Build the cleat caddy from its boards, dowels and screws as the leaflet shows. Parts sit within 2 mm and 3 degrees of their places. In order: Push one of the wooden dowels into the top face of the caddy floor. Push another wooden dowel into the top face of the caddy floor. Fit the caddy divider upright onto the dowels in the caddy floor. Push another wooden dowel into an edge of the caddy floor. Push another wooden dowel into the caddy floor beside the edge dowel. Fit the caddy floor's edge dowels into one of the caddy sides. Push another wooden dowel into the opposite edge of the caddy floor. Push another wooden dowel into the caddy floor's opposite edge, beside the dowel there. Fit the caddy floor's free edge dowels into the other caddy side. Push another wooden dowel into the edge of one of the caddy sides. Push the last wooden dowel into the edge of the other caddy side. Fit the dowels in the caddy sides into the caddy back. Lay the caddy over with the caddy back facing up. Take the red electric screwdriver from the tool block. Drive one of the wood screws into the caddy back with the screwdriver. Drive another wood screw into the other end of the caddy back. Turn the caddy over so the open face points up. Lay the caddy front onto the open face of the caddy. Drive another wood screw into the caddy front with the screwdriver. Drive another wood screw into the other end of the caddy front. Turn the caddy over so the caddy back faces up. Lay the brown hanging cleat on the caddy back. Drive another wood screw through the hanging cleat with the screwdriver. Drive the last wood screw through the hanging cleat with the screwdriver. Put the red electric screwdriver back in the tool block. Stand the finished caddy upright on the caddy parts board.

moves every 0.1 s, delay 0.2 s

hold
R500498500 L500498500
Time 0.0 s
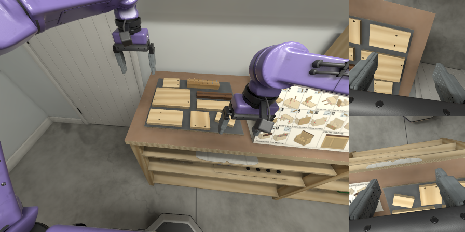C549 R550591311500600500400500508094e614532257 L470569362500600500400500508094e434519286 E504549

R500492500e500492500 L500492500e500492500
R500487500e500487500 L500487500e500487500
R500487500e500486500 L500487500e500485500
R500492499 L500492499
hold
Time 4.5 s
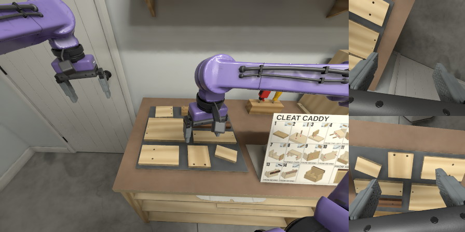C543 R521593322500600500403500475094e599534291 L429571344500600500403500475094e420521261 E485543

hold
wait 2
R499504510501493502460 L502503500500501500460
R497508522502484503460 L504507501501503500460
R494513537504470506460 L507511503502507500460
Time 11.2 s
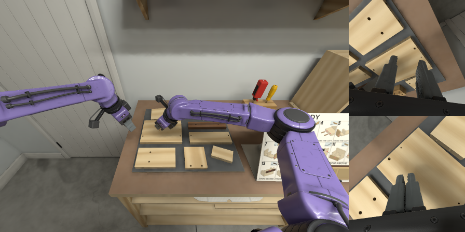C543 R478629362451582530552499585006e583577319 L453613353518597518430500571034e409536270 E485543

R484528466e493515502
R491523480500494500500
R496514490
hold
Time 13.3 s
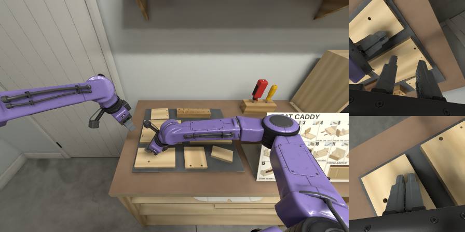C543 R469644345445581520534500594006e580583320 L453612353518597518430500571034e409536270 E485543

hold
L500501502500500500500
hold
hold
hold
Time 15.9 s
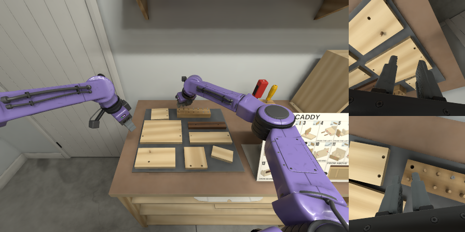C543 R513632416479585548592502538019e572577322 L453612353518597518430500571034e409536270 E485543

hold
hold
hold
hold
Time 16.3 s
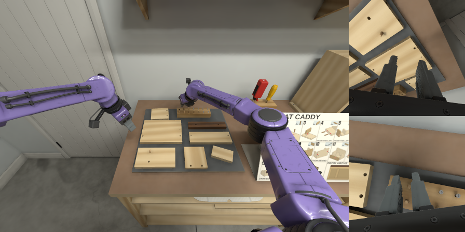C543 R516636422481582554594500534019e571579322 L453612353518597518430500571034e409536270 E485543

R499509501500501501500
R499516501
R499519501
R500516501
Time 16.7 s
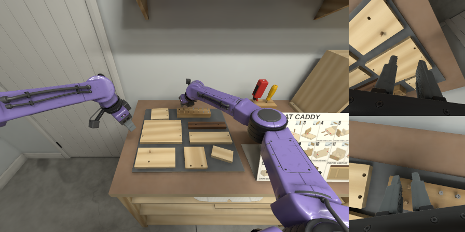C543 R516637422481582554594500534019e570580322 L453612353518597518430500571034e409536270 E485543

hold
hold
hold
hold
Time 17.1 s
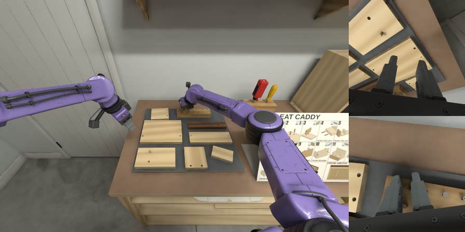C543 R516642423481582554594500533019e569581322 L453612353518597518430500571034e409536270 E485543

R500500499500500500481
hold
hold
R500500500
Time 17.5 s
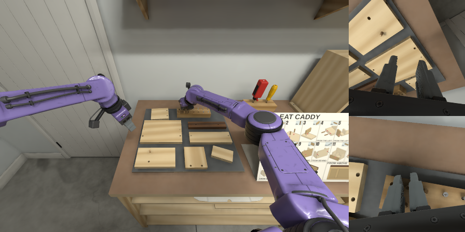C543 R516642422481582554594500534006e569581322 L453612353518597518430500571034e409536270 E485543

hold
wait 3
R500498500
R500486500
R498473497500499500500
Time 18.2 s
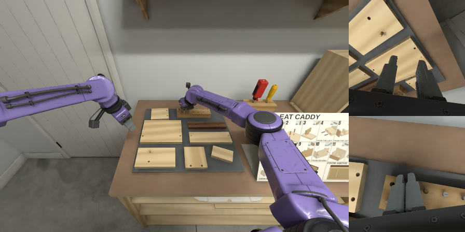C543 R516642422481582554594500533006e569581322 L453612353518597518430500571034e409536270 E485543

R491463482500495500500e520483497
R481461463500490500500
R472467445500485500500
R466473434500481500500
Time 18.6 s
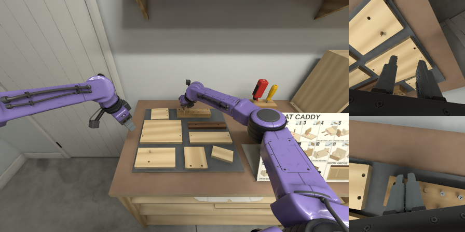C543 R515635420479582554593500536006e574577321 L453612353518597518430500571034e409536270 E485543

R462482428499479500500e531488489
R461488425499478500500e526492490
R460493423499478500500e520496492
R460497422499479500500e514496494
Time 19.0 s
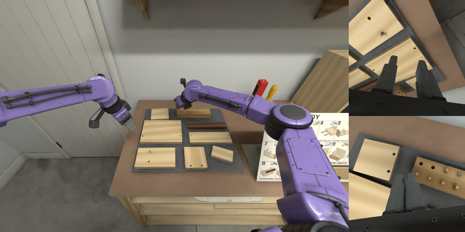C543 R504626400469581549585500553006e584572318 L453612353518597518430500571034e409536270 E485543

R460500422499479500500e509498496
R461503422499479500500e505501498
R461507423499479500500
R461510423499479500500
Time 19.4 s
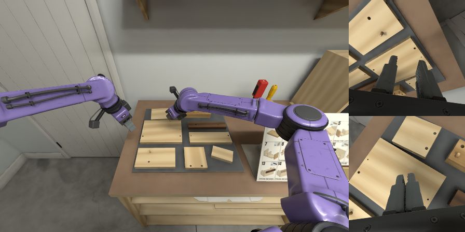C543 R490626373458582540569500573006e588571316 L453612353518597518430500571034e409536270 E485543

R462515424499479500500
R463518425500478500500e487507506
R467522432500480500500e484511507
R472525441500482500500
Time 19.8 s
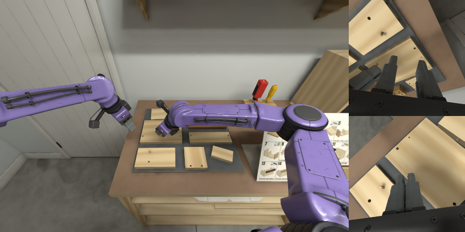C543 R479629352451582530553500585006e586572317 L453612353518597518430500571034e409536270 E485543

R479526458499488500500
R487525472499493500500
R493518485
hold
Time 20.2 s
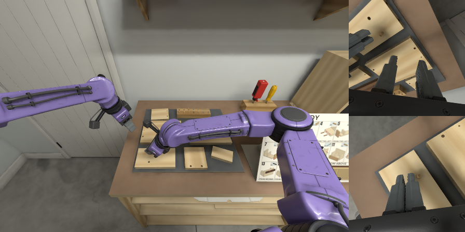C543 R470637335447582521537500593006e581576319 L453613353518597518430500571034e409536270 E485543

hold
hold
hold
hold
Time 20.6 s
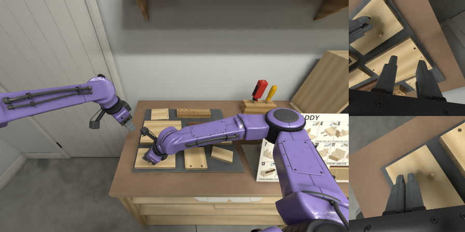C543 R469641332447582520535500594006e580577320 L453613353518597518430500571034e409536270 E485543

R500502500500499501500
R500505500
R500508501
R500509501
R500509501
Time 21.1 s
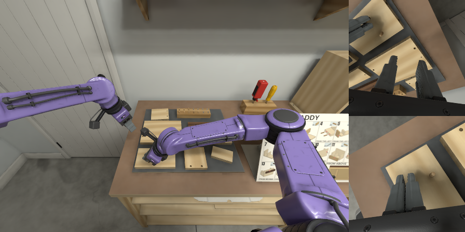C543 R469642332446582519535501594006e581578320 L453613353518597518430500571034e409536270 E485543

R500509500
hold
hold
hold
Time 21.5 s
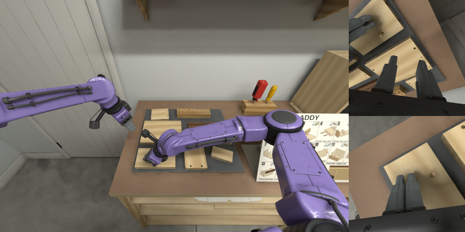C543 R469644333445581520534500594006e580579320 L453613353518597518430500571034e409536270 E485543

R500504500
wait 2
R500507500
R500510500e500508500
R500513500
R500515500
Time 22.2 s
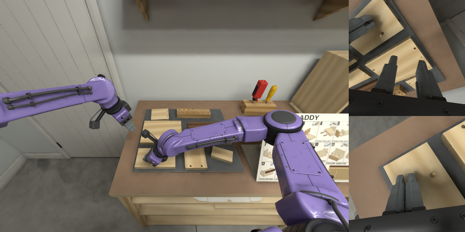C543 R469644333445581520534500594006e580579320 L453613353518597518430500571034e409536270 E485543

hold
hold
hold
hold
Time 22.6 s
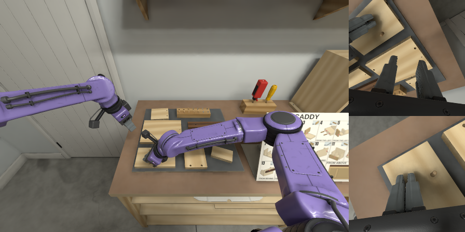C543 R469645333445581520534500594006e580580320 L453612353518597518430500571034e408536271 E485543

R500505500499500498540
R500498500499500498540
R499487501499500499540
R501478502499502499531
R511476506494512497500e506485498
